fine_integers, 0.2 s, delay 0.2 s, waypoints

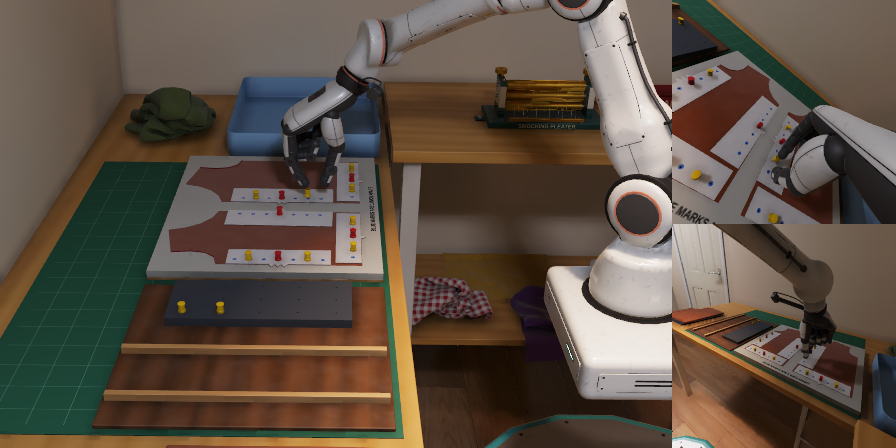R 604 -312 64, -5 -2 -100, 100 0 -5, 6, tips 21 47 176, 22 86 178, 9 62 104, -14 58 92, -31 56 82. Base. Camera 562 1293 785, 0 -89 -46, -100 0 1
60442,-31189,6407,-22035,-22050,830,577,2116,4708,17648,2239,8618,17824,882,6210,10362,-1433,5789,9227,-3051,5633,8225,0,0,0

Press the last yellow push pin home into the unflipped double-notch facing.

59996,-31293,5972,-21827,-21846,797,603,2096,4719,17647,2177,8506,17824,887,6196,10515,-1427,5689,9364,-3055,5631,8400,50,-3,0
